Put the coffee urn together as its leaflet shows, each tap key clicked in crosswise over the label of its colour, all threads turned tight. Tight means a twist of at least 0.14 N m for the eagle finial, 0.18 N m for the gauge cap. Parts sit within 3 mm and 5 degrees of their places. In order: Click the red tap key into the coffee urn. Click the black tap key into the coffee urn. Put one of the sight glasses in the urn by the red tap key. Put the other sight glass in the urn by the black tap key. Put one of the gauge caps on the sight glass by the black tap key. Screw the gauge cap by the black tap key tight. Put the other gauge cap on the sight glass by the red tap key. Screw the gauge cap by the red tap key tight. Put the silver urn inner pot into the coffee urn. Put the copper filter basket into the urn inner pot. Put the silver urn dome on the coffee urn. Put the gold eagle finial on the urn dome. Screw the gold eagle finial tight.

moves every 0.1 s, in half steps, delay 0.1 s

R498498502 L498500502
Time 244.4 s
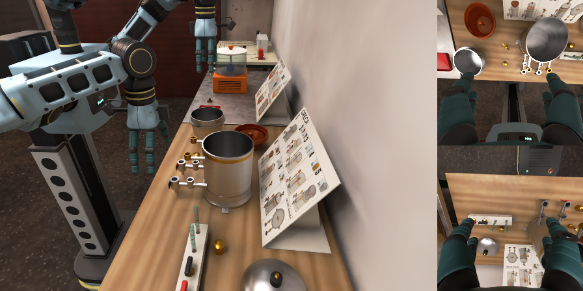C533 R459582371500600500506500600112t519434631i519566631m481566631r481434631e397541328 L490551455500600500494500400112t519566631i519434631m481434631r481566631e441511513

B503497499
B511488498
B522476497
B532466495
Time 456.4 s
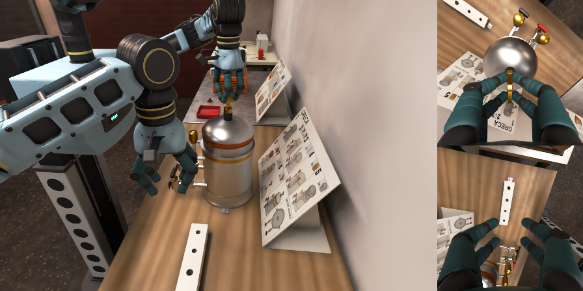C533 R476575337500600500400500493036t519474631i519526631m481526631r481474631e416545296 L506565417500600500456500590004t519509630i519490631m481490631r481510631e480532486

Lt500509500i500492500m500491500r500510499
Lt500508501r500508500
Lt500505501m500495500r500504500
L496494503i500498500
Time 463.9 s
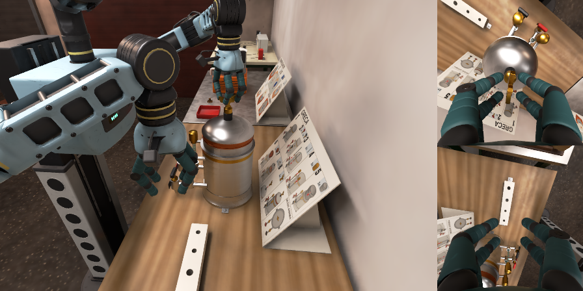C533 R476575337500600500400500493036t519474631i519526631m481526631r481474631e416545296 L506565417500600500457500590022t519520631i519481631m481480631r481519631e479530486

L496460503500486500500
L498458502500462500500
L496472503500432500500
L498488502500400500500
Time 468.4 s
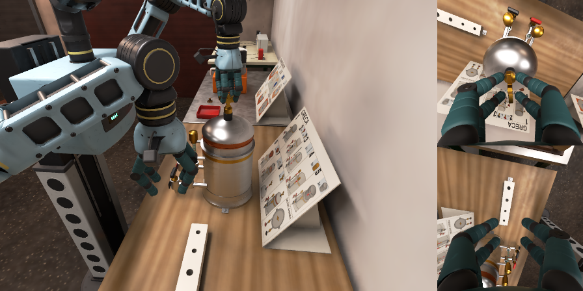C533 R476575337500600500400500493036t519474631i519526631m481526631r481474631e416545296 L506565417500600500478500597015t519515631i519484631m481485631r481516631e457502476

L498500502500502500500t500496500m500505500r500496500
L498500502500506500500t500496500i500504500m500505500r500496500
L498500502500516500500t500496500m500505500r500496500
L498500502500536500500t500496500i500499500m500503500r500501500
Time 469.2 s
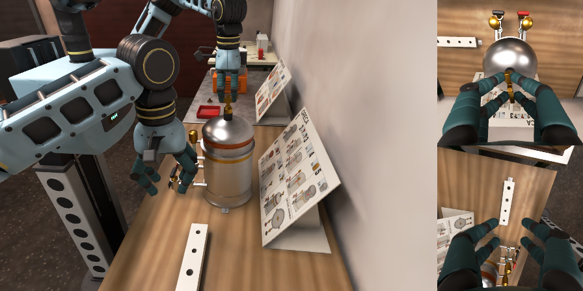C533 R476575337500600500400500493036t519474631i519526631m481526631r481474631e416545296 L506565417500600500518500598004t519507630i519487631m481493631r481513631e459504478

L499500504500642500500t500473481i500543466m500541464r500457465
L499500504500644500500e527528516
L498502502500644500500i500541467
L498502502500644500500
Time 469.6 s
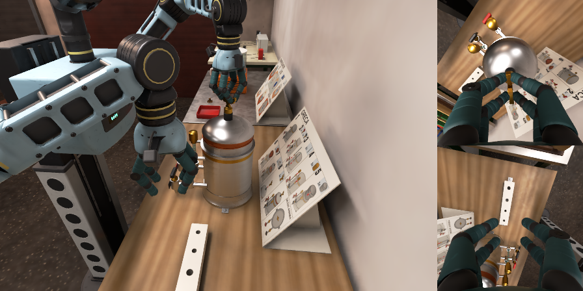C533 R476575337500600500400500493036t519474631i519526631m481526631r481474631e416545296 L506565417500600500585500553001t519506629i519489630m481494630r481511630e465508482

L498504502500646500500
L498504502500646500500
L498504502500646500500e521526506
L498504500500644500500
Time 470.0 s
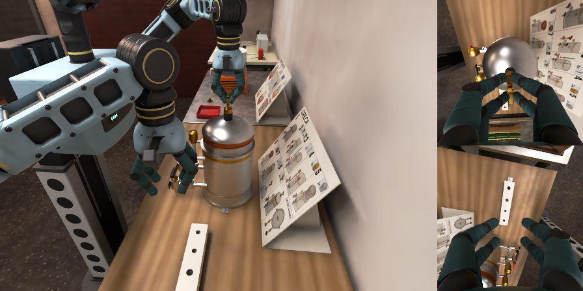C533 R476575337500600500400500493036t519474631i519526631m481526631r481474631e416545296 L506565417500600500596500471001t519506629i519489630m481494630r481511630e469514485

L498504500500644500500
L498504500500644500500
L498504500500646500500
L498504500500646500500
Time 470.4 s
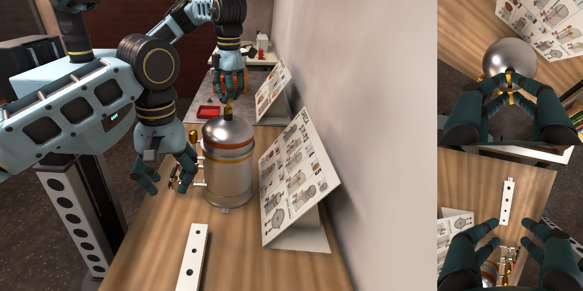C533 R476575337500600500400500493036t519474631i519526631m481526631r481474631e416545296 L506565417500600500542500409001t519506629i519489630m481494630r481511630e472518486

L496504501500646500500e514524502
L496504503500644500500
L496504501500644500500
L496504503500646500500
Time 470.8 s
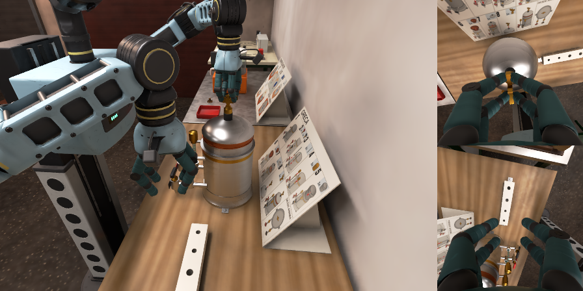C533 R476575337500600500400500493036t519474631i519526631m481526631r481474631e416545296 L506565417500600500459500409001t519506629i519489630m481494630r481511630e475522486

L496504503500646500500
L496504503500646500500e510520500
L496504503500644500500
L496504503500644502500
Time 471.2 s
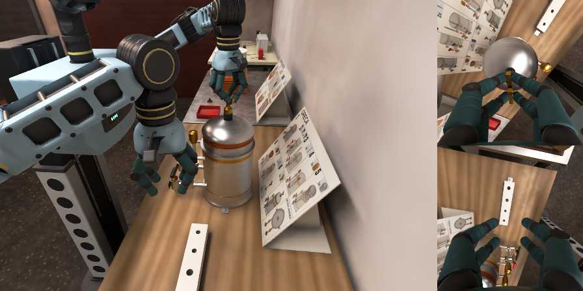C533 R476575337500600500400500493036t519474631i519526631m481526631r481474631e416545296 L506565417501600500404501471001t519506629i519489630m481493630r481511630e477526486

L496504503500646502500t499474482i500541466
L496504503500646502500
L496504503500642500500e508518499
L496504503500624500500
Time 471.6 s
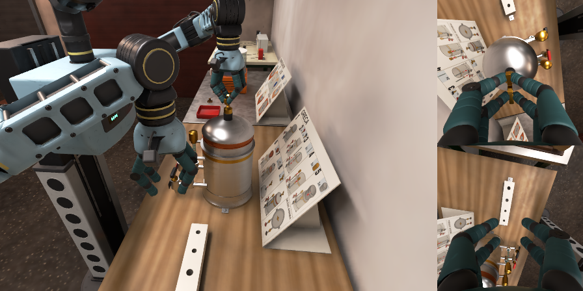C533 R476575337500600500400500493036t519474631i519526631m481526631r481474631e416545296 L506565417500600500415500553001t519506629i519489630m481493630r481511630e479530486

L496504503500598500500
L498504502500560502500
hold
hold
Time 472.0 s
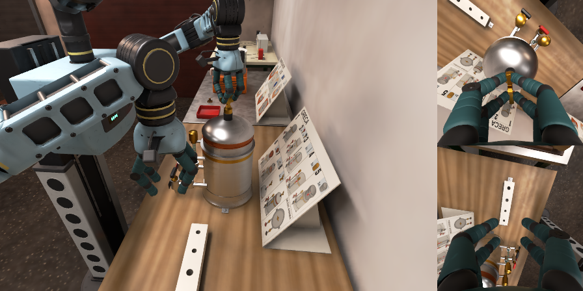C533 R476575337500600500400500493036t519474631i519526631m481526631r481474631e416545296 L506565417500600500454500589001t519506629i519489630m481493630r481511630e480532486

L498504502500502500500
hold
hold
L498500502
hold
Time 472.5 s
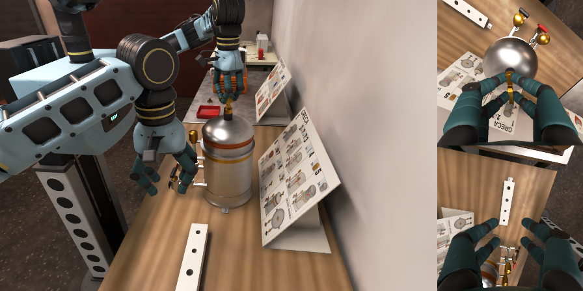C533 R476575337500600500400500493036t519474631i519526631m481526631r481474631e416545296 L506565417500600500456500590001t519506629i519489630m481494630r481511630e480532486

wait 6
Lt500481489i500532479m500532477r500467478
Lt500494497i500510495m500510495r500489495
Lt500501500i500499500m500499500r500501500
Lt500503500i500497500m500497500r500503500
L498500502t500506500i500495500m500494500r500505500
Lt500510501i500491500m500489500r500508500
Lt500509501i500493500
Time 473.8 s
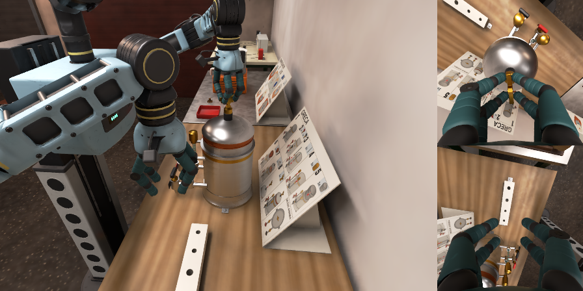C533 R476575337500600500400500493036t519474631i519526631m481526631r481474631e416545296 L506566417500600500456500590008t519510630i519486630m481490631r481514631e480532486

Lt500505501i500497501m500494500r500503500
L496494503
L496474503500494500500
L496460503500480500500i500501500
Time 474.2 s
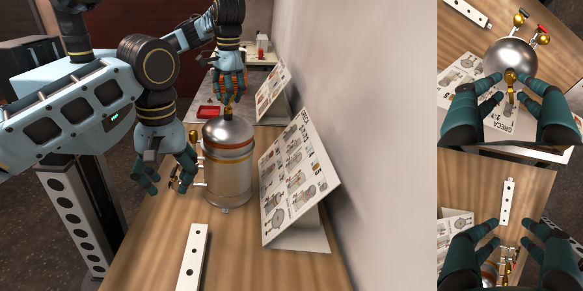C533 R476575337500600500400500493036t519474631i519526631m481526631r481474631e416545296 L506565417500600500456500590022t519519631i519480631m481481631r481520631e480532486

L496462503500448500500
L496478503500416500500
L498490502500386500500e486468498
L498498502500368500500e482464501
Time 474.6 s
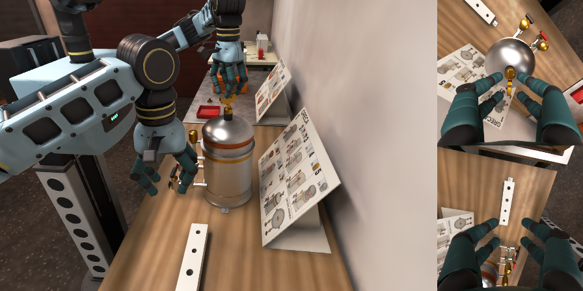C533 R476575337500600500400500493036t519474631i519526631m481526631r481474631e416545296 L506560417500600500435500576022t519519631i519481631m481481631r481520631e479529485

L499498504500360500500
L499498504500356498500
L498498502500356498500e486476500
L498500502500354498500
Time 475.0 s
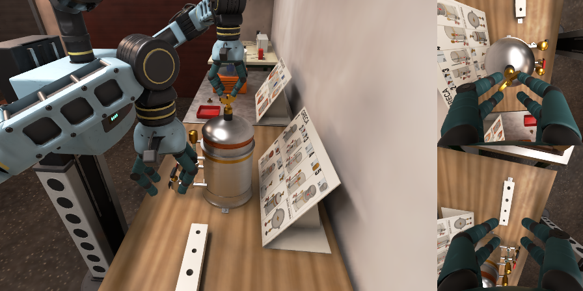C533 R476575337500600500400500493036t519474631i519526631m481526631r481474631e416545296 L506560417500600500400500507022t519519631i519481631m481481631r481520631e476524485

L498500502500354500500
L498498502500354500500
L498498502498354500500e483476497
L498498502500354498500
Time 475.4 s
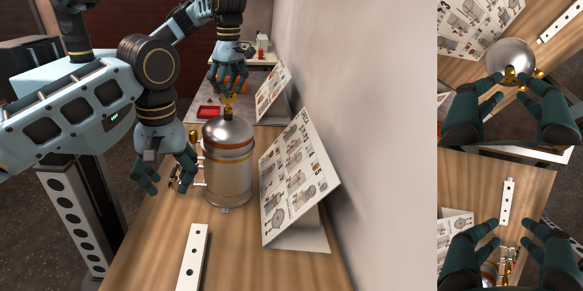C533 R476575337500600500400500493036t519474631i519526631m481526631r481474631e416545296 L506560417500600501429500429022t519519631i519481631m481481631r481520631e474520485

L496500503500354498500
L496500503500358498500
L498500502500370500500e483478493
L498504502500390500500
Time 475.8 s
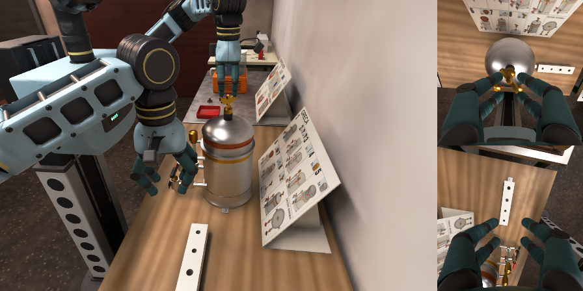C533 R476575337500600500400500493036t519474631i519526631m481526631r481474631e416545296 L506560417500600500507500400022t519519631i519481631m481481631r481520631e471516484

L498522502500428500500
L496536503500462500500
L497534505
L499518504
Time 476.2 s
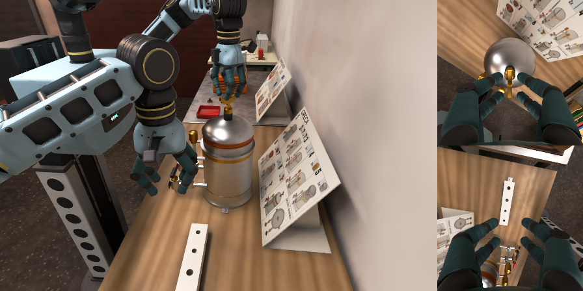C533 R476575337500600500400500493036t519474631i519526631m481526631r481474631e416545296 L506563417500600500554500416022t519519631i519481631m481481631r481520631e469513484

hold
hold
Lt500499500i500501500
Lt500495500i500505500m500504500r500496500
hold
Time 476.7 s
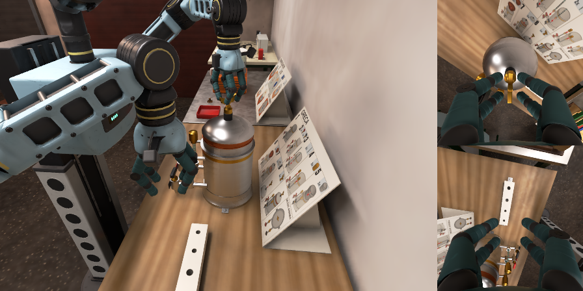C533 R476575337500600500400500493036t519474631i519526631m481526631r481474631e416545296 L506565417500600500556500417021t519519631i519481631m481481631r481520631e469514484

Lt500495500i500505500m500504500r500496500
Lt500495500i500505500m500504500r500496500
Lt500495500i500505500m500504500r500496500
L498500502500502498500t500495500i500505500m500504500r500496500
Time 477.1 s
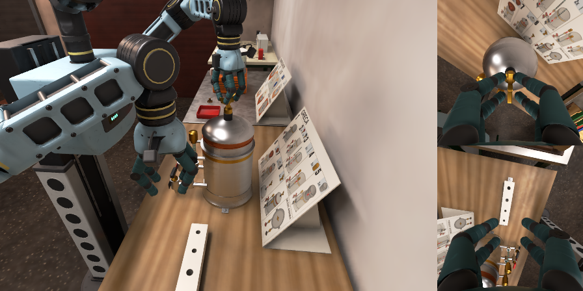C533 R476575337500600500400500493036t519474631i519526631m481526631r481474631e416545296 L506565417500600500555500417010t519512631i519486631m481485631r481515631e469514484

L498500502500506500500t499500500i500505500m500504500r500496500
L496500503500514500500t500501500i500501500m500504501r500496501
L496502503500534500500i500500499m500499500r500496500
L498506502500556500500t500493497i500510496m500508497r500492497
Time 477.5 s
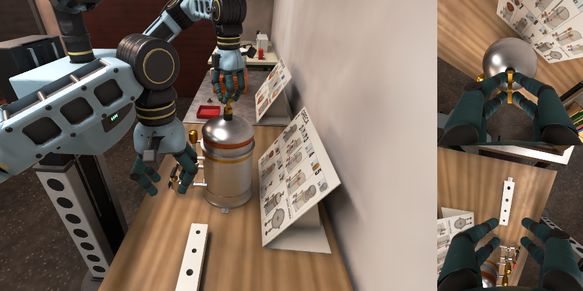C533 R476575337500600500400500493036t519474631i519526631m481526631r481474631e416545296 L506565417500600500553500415006t518511632i519489632m481489631r481511631e470514484

L498510502500574500500t500481490i500528484m500525485r500475485
L498512502500582500500t500472482i500541469m500539470r500462470e511516504
L498510502498584500500t500470480i500543464m500541466r500460466
L498508502500582500500t500472481i500543464
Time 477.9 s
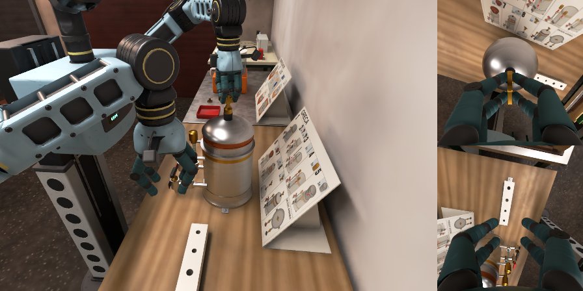C533 R476575337500600500400500493036t519474631i519526631m481526631r481474631e416545296 L506566417500600500518500402001t519508630i519491631m481491630r481509630e471517485

L498508502500574500500
L498508502500560500500m500539467
L498508502500538500500
hold
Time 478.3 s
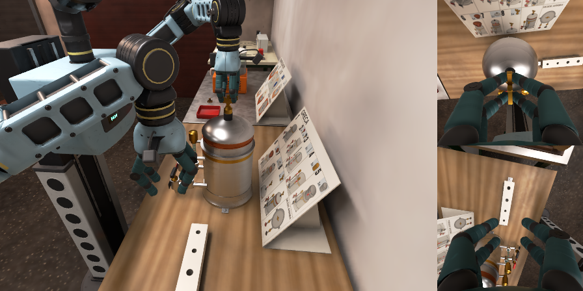C533 R476575337500600500400500493036t519474631i519526631m481526631r481474631e416545296 L506566417501600500475500403001t519508629i519491631m481492630r481509630e473519486

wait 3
L498504502t500485493i500525486m500523487r500477487
L498500502500500500500t500499500i500499500m500499500r500499500
Lt500502500i500498500m500498500r500502500
Lt500504500i500496500m500496500r500504500
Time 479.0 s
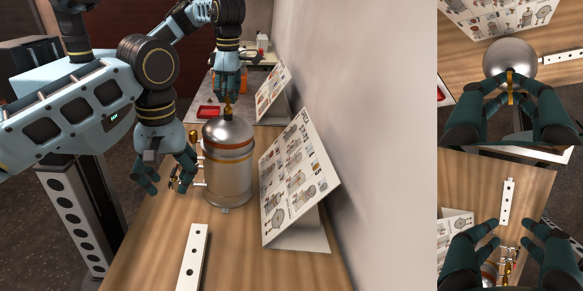C533 R476575337500600500400500493036t519474631i519526631m481526631r481474631e416545296 L506566417500600500468501405004t519509630i519489631m481490630r481510631e473519486

Lt500508500i500493500m500493500r500507500
Lt500510501i500492500m500491501r500508500
Lt500506501i500495500m500494501r500506500
hold
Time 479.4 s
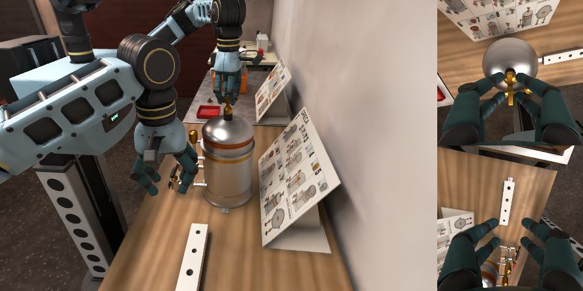C533 R476575337500600500400500493036t519474631i519526631m481526631r481474631e416545296 L506566417500600500468501405020t519518630i519482631m481483631r481517631e473519486

Lr500501500
hold
L498488502
L498466502
L497448507500496500500
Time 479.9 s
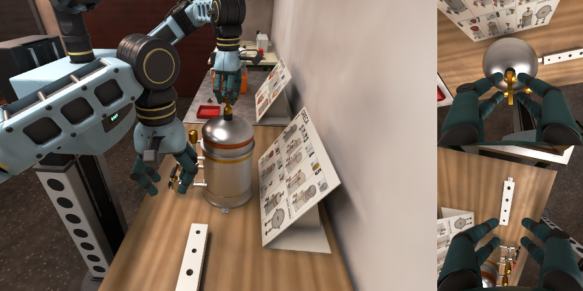C533 R476575337500600500400500493036t519474631i519526631m481526631r481474631e416545296 L506565417500600500468501405021t519519631i519481631m481482631r481519631e473519486

L495442517500490500500
L489454541500482500500
L485470567500474500500e477482557
L480490595500466500500
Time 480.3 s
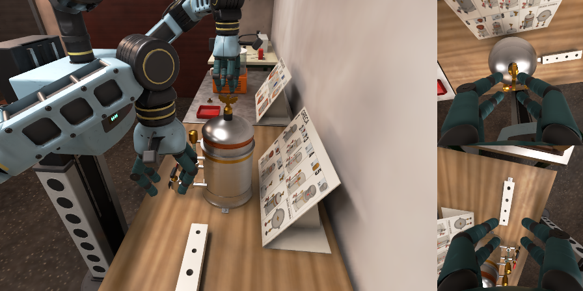C533 R476575337500600500400500493036t519474631i519526631m481526631r481474631e416545296 L505557420501600501474501403021t519519631i519481631m481482631r481519631e471516486

L475506614500460500500
L473518624500456500500
L473528628500454502500
L473532628500454502500
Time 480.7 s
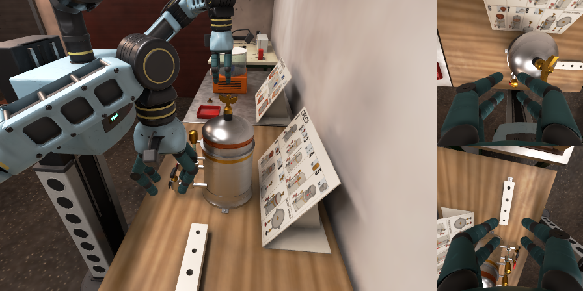C533 R476575337500600500400500493036t519474631i519526631m481526631r481474631e416545296 L502558439501600500497500400021t519519631i519481631m481482631r481519631e466516503

L473538626500454502500e449532604
L473538626500454502500e444538599
L473540626502454502500e439546596
L473540626502454502500e438556590
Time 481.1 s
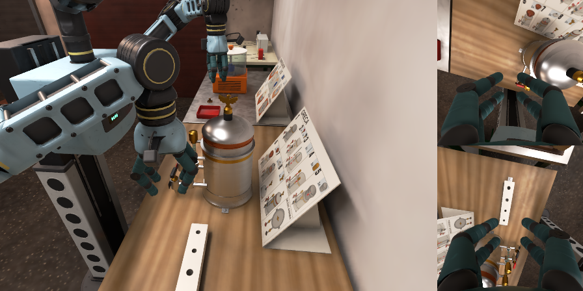C533 R476575337500600501400500493036t519474631i519526631m481526631r481474631e416545296 L498564460501600499524499403021t519519631i519481631m481482631r481519631e457521522

L473542626502454500500e435564582
L474542620500454502500
L475538614500458502500
L478532597502464502500
